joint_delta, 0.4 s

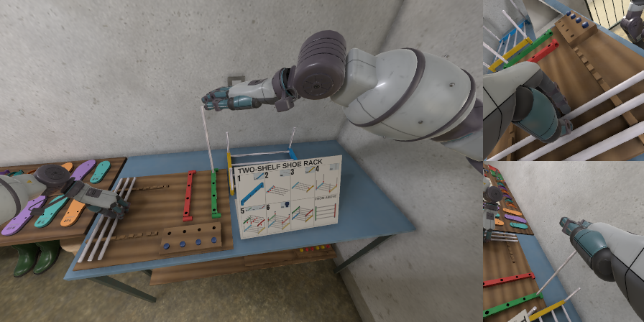R joints 96 55 -64 131 68 -60 33, 591 -49 427, 20 20 -96, 67 69 28, 35, tips 73 128 92, 37 177 119, 6 190 126. L joints 89 71 -98 84 -52 60 84, 593 476 35, 0 0 -100, -1 100 0, 11, tips 22 -43 153, 30 -74 154, 6 -74 154. Torso joints 514. Base. Head -7 43. Camera 174 -10 690, 72 -9 -69, -12 -99 0

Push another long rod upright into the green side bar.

R500499500499500500500499t499500500i500500500m500500500 L494496500494502496495502t500502500i500500499 B500500500
